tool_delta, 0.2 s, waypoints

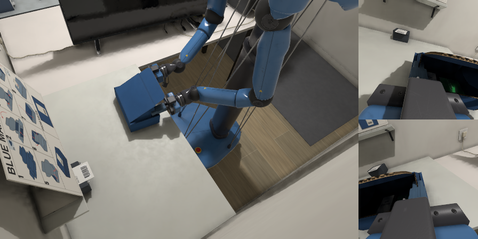R -102 980 810, -91 14 -40, -39 7 92, 2. L -14 980 627, -88 14 -45, -46 -7 88, 2. Base. Camera 1877, 9 85 52, 99 -11 0

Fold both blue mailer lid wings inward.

R500500500500499500518 L500501501500500499518
